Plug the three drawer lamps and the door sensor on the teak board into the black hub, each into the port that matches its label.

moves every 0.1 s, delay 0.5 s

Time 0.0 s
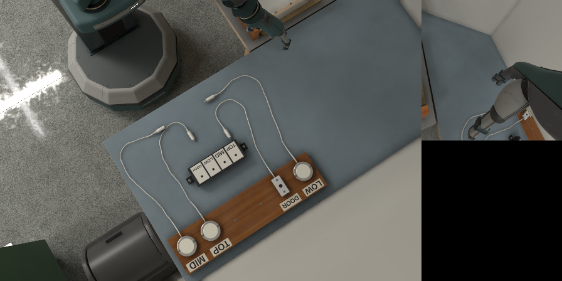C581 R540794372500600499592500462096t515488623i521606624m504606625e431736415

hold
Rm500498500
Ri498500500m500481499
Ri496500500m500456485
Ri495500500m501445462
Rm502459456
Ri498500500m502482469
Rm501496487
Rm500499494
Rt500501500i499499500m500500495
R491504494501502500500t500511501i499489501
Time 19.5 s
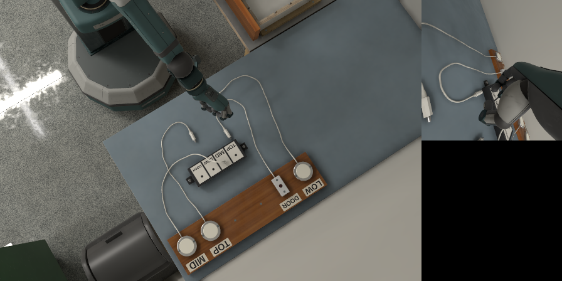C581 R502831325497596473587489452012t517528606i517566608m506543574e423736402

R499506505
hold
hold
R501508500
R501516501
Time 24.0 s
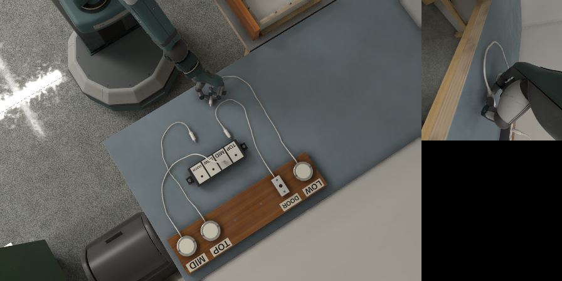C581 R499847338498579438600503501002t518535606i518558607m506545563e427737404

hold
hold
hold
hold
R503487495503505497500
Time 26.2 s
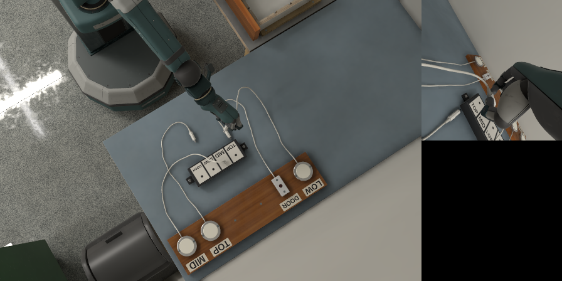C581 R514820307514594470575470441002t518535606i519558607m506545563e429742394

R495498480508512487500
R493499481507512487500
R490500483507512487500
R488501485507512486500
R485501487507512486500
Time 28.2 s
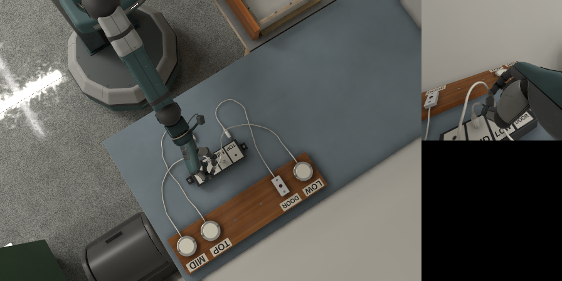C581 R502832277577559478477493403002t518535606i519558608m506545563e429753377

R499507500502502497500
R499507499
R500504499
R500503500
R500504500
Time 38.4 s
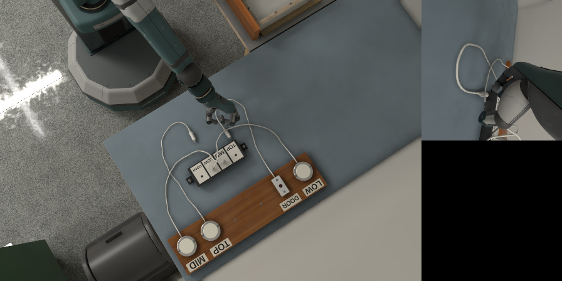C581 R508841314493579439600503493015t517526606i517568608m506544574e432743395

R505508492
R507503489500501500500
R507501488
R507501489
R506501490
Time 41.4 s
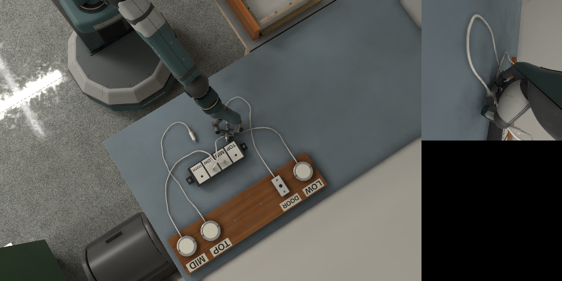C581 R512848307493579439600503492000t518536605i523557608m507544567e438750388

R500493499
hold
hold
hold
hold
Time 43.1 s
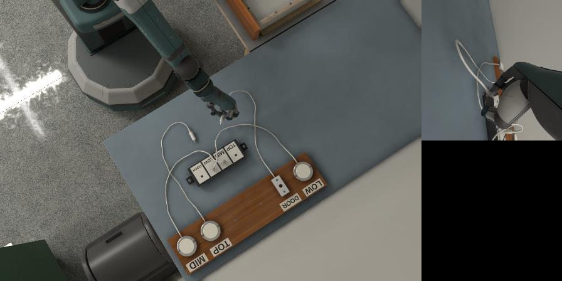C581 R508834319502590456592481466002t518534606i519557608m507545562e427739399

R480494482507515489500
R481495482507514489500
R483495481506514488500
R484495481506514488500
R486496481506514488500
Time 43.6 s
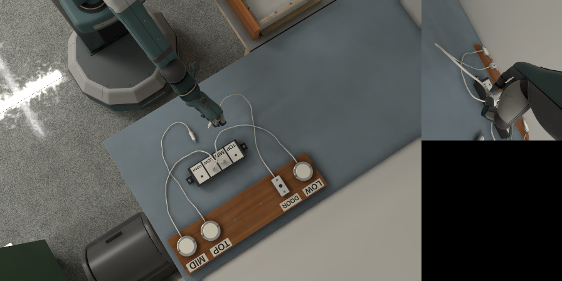C581 R498831313510594467575471440002t518534606i519557608m507545562e422737399

R488497481506513487500
R490498481506513487500
R491498480506513487500
R493498480506512486500
R495499481506512486500
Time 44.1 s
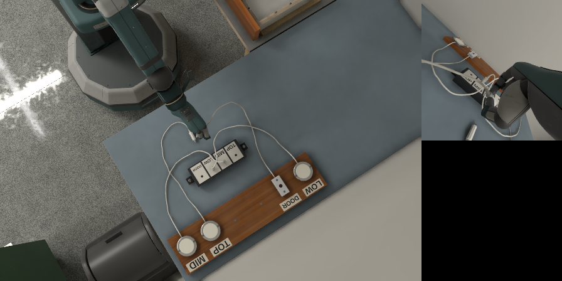C581 R490828304524594475549466420002t518534606i519557608m507545562e419737396

R498500480506512486500
R500500480506511485500
R502501480506511485500
R503501480506511485500
R504502480506510484500
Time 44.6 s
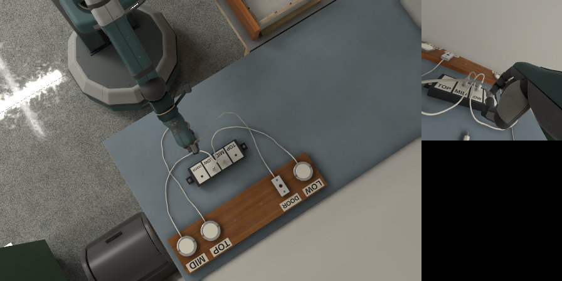C581 R487826294541588478520468408002t518534606i519557608m507545562e419739392

R504503481506510484500
R504504481506510484500
R504505482506509484500t501507497i501493496
R504509483506509484500t501506498i501493497
R504511485506509484500
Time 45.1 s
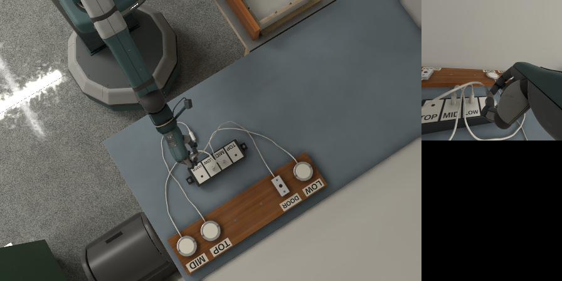C581 R488826284560577477493477403002t518534606i519557608m507545562e421744385

R503513488505508485500
R502513492504506488500
R501509496502503493500
hold
R500500499500500500500
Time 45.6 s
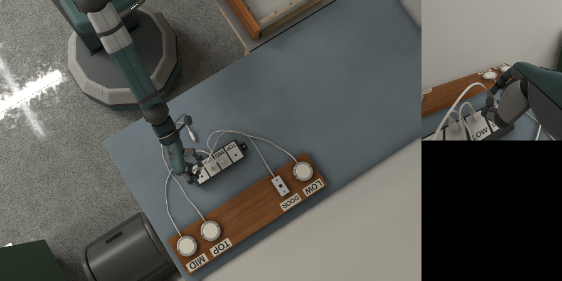C581 R492829274576560473471494404002t518534606i518557608m507545562e424751378

hold
R499500500
hold
hold
hold
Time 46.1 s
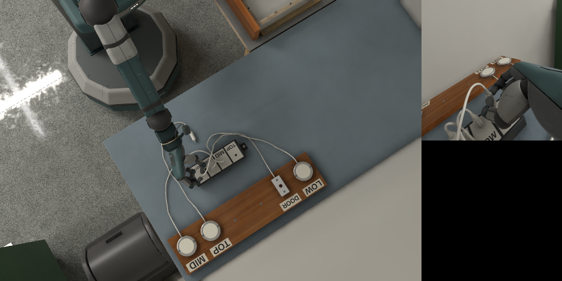C581 R493833271582549470464503407002t518534607i518557609m507545562e426754375

R500503501500501499500
R499506501501501498500
R499507501
R499505500500500499500
R500504500
R500504500
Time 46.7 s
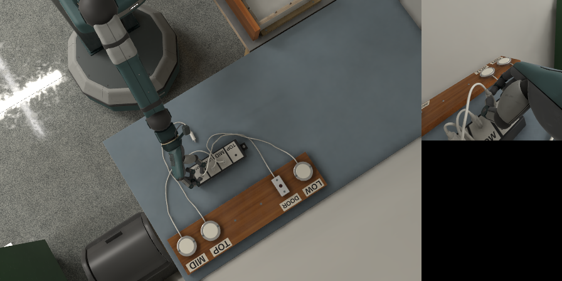C581 R493833271582550470464503407002t518534607i518557609m507545562e426754375

R500504500498499501500
R500504500497499501500
R500503500498499501500
R500502500t500508496i502493496
Rt500509495i502491495
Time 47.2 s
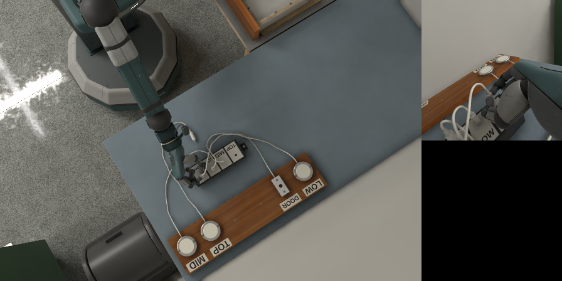C581 R493836271582548470463504407002t518534607i518557609m507545562e426756374

Rt500510495i502490494
Rt500512494i501489493
hold
R499501501t501513493i503487492
R498501502
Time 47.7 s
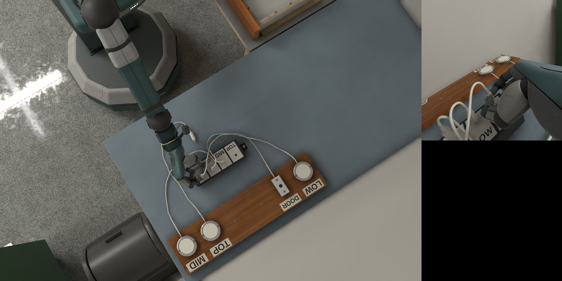C581 R493837271582548469465501407002t518534607i519557608m507545562e427756373

hold
R499501501500500500500
R500502500499500500500
R501502500
R501502499499499501500
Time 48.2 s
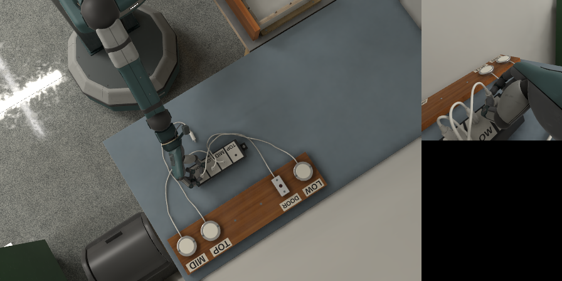C581 R492837272582548469464501407002t518534607i518557608m507545562e426756373

hold
R500502500500500500500
hold
hold
R500504500496499502500t501516491i503485490
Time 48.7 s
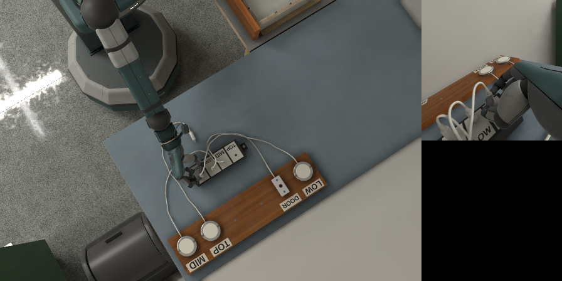C581 R492837272582548469465500406002t518534607i518557608m507545562e427756373

R500506500492498503500t502521486i505480485m500500501
R500508500492498503500t502522486
R501508499494498502500t501523485i504479484
R501510500i505479485
R501511500
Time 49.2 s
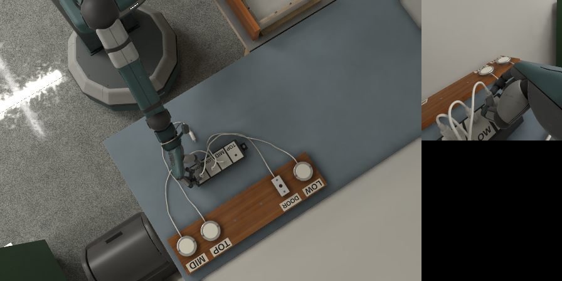C581 R492837272582548469465498406002t518534607i518557608m507545562e427757373

R500512500
R500511500
R500510501
hold
R500510501501500501500
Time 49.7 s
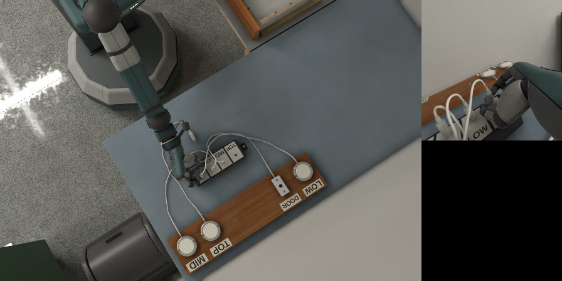C581 R492838271581547466468486406002t521534607i519556608m507545563e428759371

hold
R500509500
R500506500
R500502501
R500499501
R500497501
R500496500
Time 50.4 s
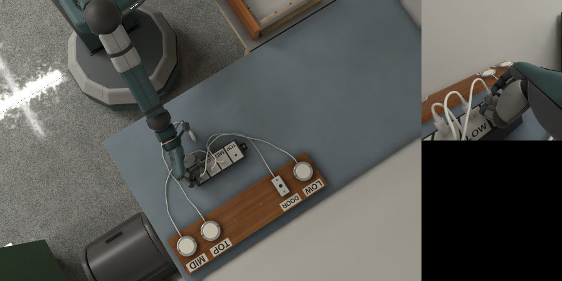C581 R492839271581547465468486406001t521535607i519556608m507545563e428759371

hold
hold
hold
hold
R500501500t501517489i504485490
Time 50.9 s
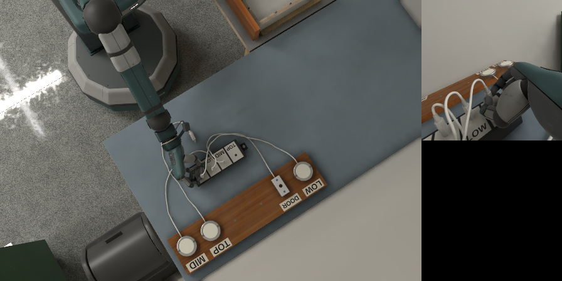C581 R492839271581548466468487406001t521535608i518556608m507545563e427758372

R500503500t500505497i501495497
Rt500499500i500501500
Rt500496500i500503500
Rt499494500i499507500
R499502501t498490501i499511499m500499505
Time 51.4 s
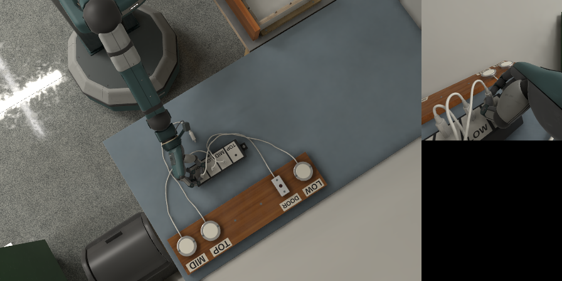C581 R493839271581548466468487406001t520535608i518556608m507545563e427758372

R495498503t498495499i499507499m500498507
R490493504500501500500t498499499m500498508
R486488506500502500500m500500506
R484485507500502500500
R484479507m500501502
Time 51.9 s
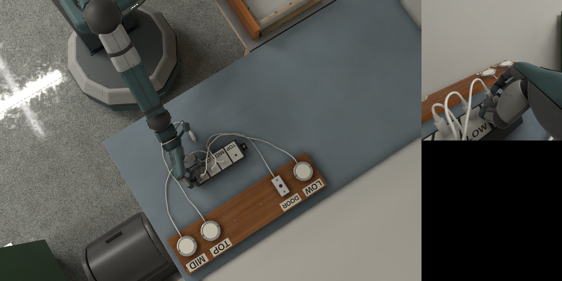C581 R492839271581548466468487406011t519528608i518563608m507545564e427759371

R487477506500501500500
R492484503500501500500
hold
hold
hold
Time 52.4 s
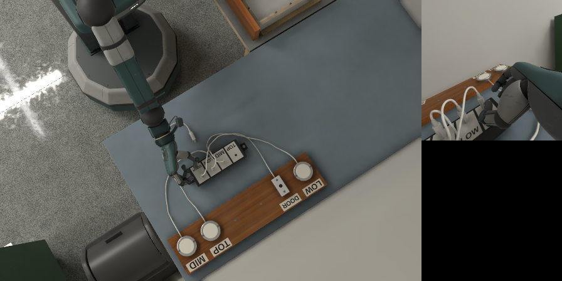C581 R485832274580548464466487407013t517527607i517567607m507544573e423752376

R497501516503499503500t499495500i499505500
R494503532507498506500
R491504543508497508500
R492507547509496509500
R495514546510495510500
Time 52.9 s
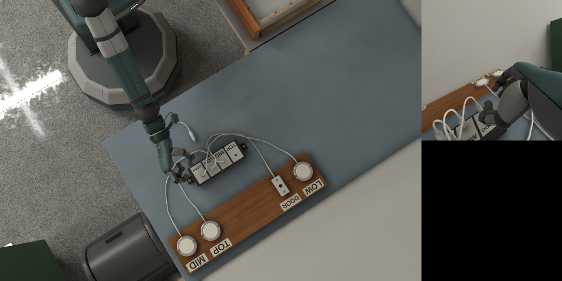C581 R483828275580548463465487407013t517527607i517567607m507544574e421749378

R499520543510494510500
R504526532508495508500
R507526521506496505500
R506518510504497503500
hold
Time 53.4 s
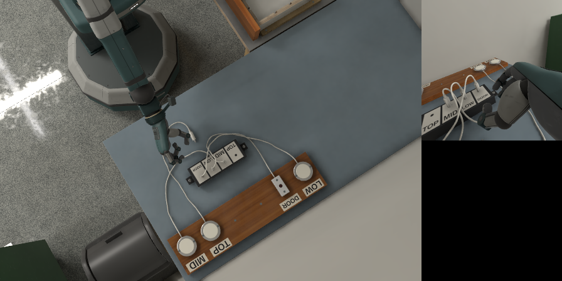C581 R479833297574563476472496404020t517522607i517572608m507544574e417739390

R501500501
R501500500500500500500
R500500500
R500500500
R501502500
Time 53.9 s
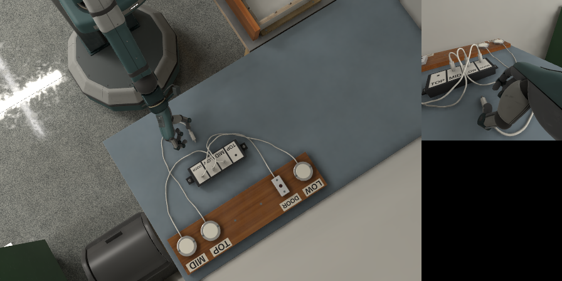C581 R481843307569571486478503403020t517522607i517572608m507544574e419740391

R504507499500499500500
R507512499
R508513499500499500500
R507512499500499500500
R506510499
R504507499
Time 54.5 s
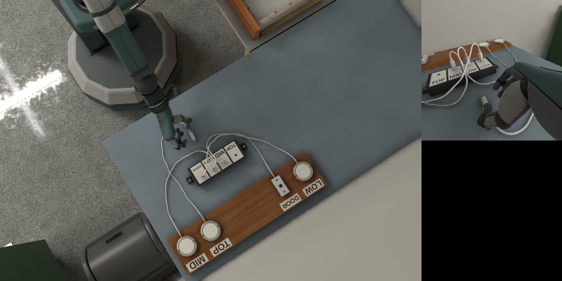C581 R481844307569571487478503402020t517522607i517572608m507544574e420740390

hold
R500501500500500500500
hold
hold
Rt501505500i501496501
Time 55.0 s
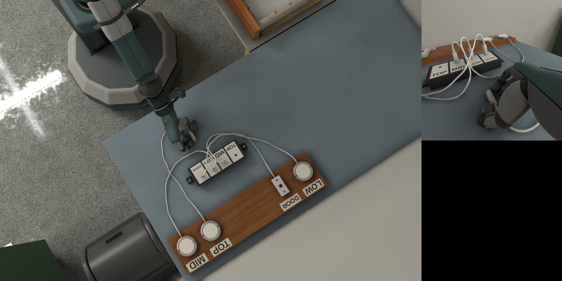C581 R485850306570571488480503402020t517522607i517571607m507544574e423744386

hold
Ri501495500
Ri500495500
Rt500501500i500495500
Rt499497499i500495500
Ri500495500
Ri501495500
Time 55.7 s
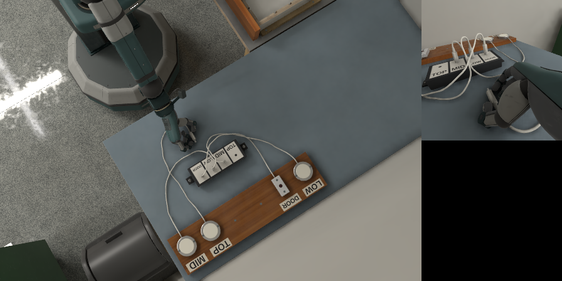C581 R485850306570571488480502402015t517526607i518568608m507544574e423744386

Ri501495500
Ri500495500
Ri500495500
Ri500495500
Ri501495500
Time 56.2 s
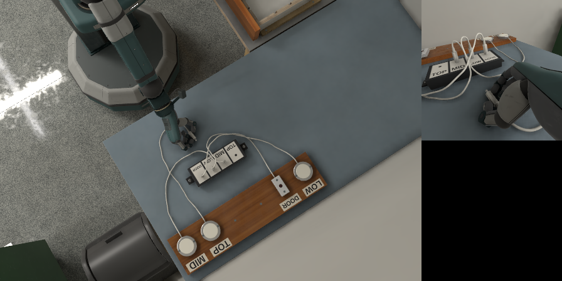C581 R485850306570571488480503402013t517525606i518561608m507544574e423744386

Rt501503500i501498498
Rt501507498i501496496m500500497
Ri501496496
Rt500506498i501495497m500500497
Rm500500497
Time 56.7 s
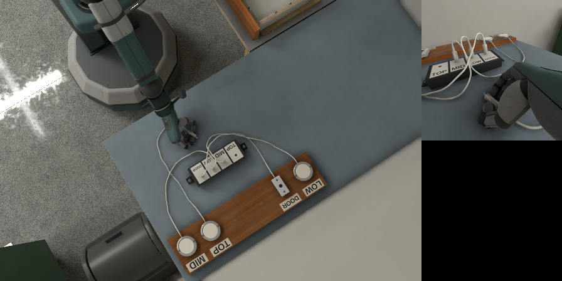C581 R485850306570571488480503402010t516524606i519554608m507544574e423744386

R500499500t500506498i501491496m500500497
R500498500m500500497
R500496500t500504498m500500497
R500493500t500502498i499491495m500500497
R500490500t500501498i498492495m500500497
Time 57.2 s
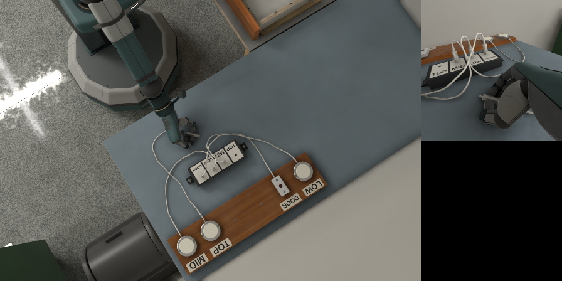C581 R485850306570571488480503402004t518530606i520553607m507544571e423744386

R500488500m500500497
R500489500
R500489500m500501498
R501491500
hold
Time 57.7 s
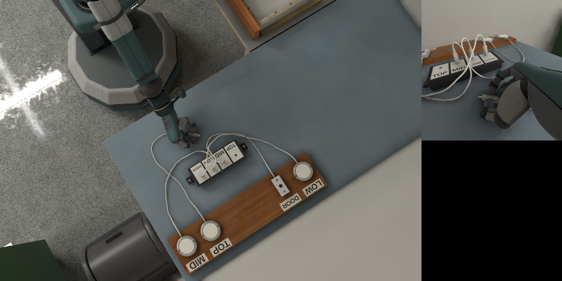C581 R485848306570571488480503402002t518531607i521553609m507544566e422743388

R500499500
hold
hold
R503491499497496504500
R506481498494492509500
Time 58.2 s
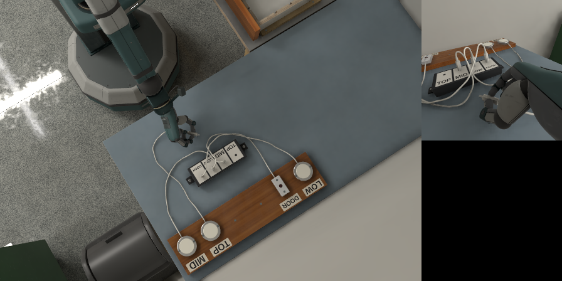C581 R485843306570571488480503402003t518531607i519553609m507545563e421741390

R507477497492489511500
R509479496492488512500
R511483495491488513500
R511487495491488512500
R511491495491488512500
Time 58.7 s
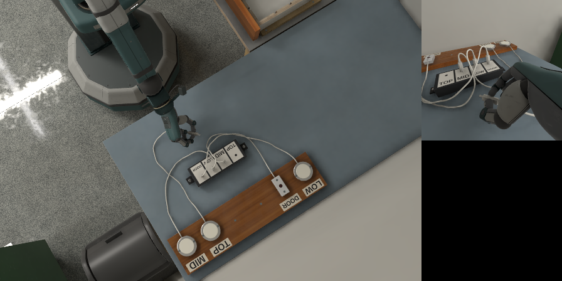C581 R486839306566574489486497401003t518531607i519553609m507545562e420739392

R512493496491488512500
R513494495491488512500
R512495495491488512500
R512495495491487512500
R513496496491487512500t498502498
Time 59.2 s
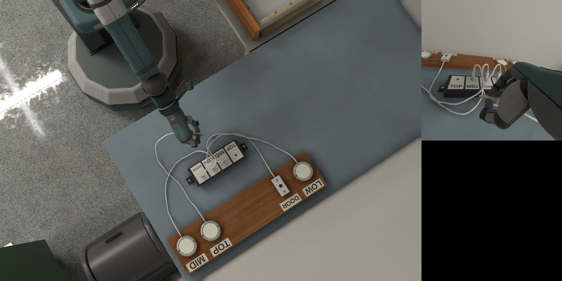C581 R490831303550586488510481402003t518531607i519553609m507545562e420738394

R513496495491487512500
R513497495491488512500
R513497495490488511500
R513498496490488511500
R513498495490488512500
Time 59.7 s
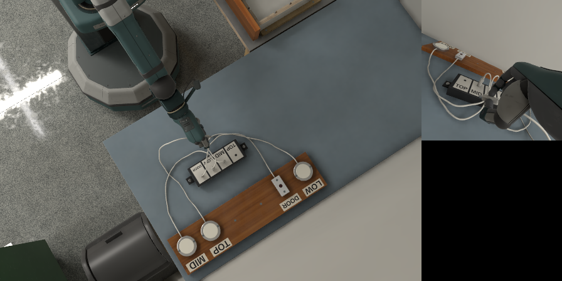C581 R496829300532593483537471412004t518531607i519553609m507545562e422740393

R513498495490488512500
R513499495490488512500
R513499496490488512500
R513498496490488511500
R513499496490488511500
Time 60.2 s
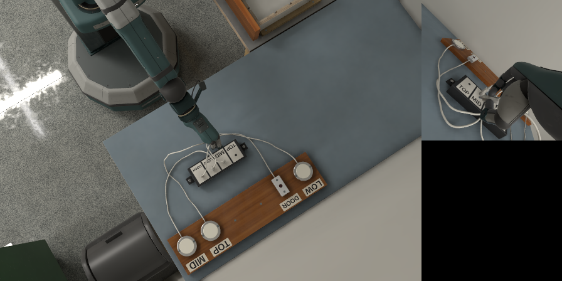C581 R502827297517594471562468429004t517530607i519553609m507545562e426743390

R512499495490488511500
R512500495490488512500
R513500496489488511500
R513501496489488511500
R513503496489488511500
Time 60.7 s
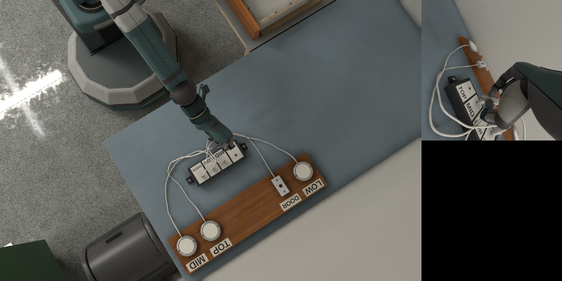C581 R508827294504590457583472451004t517530607i519553609m507545562e430746388

R513504495489488511500
R512508496489488511500t499503497
R511511496490488511500t499502498
R510516497491490510500
R508518497492492508500
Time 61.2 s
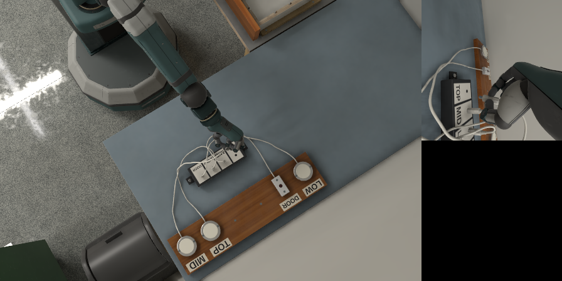C581 R515827291498580440596484475004t517530607i519553609m507545562e434750386

R505512498495495504500
hold
hold
hold
R500504501501502496500
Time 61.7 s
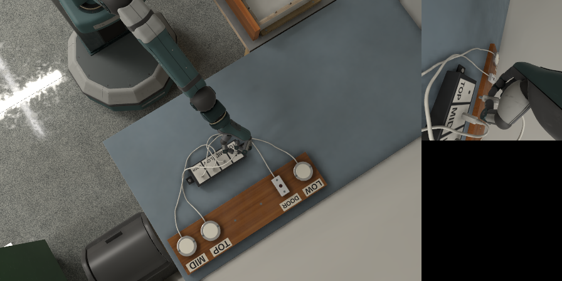C581 R520833288496568426600501496004t517530606i519553609m507545562e439755383

R499507502502505492500
R499507502502504493500
R500504501
R500503500
R500504500
R500505500500500499500
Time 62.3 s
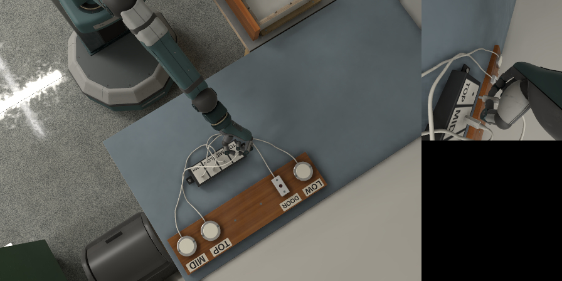C581 R521835288498567426600498495004t517530606i519553609m507545562e440756383

R500504500500501497500
R500504500t500503498
Rt500504497i502491494
Rt500506497i502490494
Rt501507496i503489492
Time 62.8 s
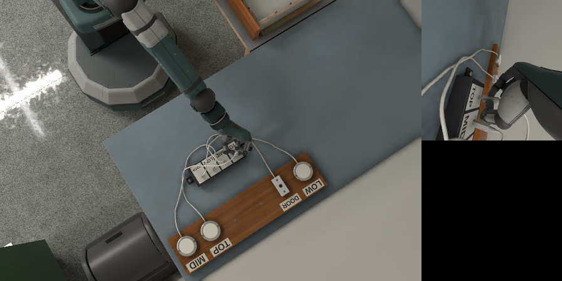C581 R521837288499568427599493492004t516530606i519553609m507545562e440757382

Rt501507496i503487491
Ri503486490
R500503500t501507495
R498503500
R498503501500500500500
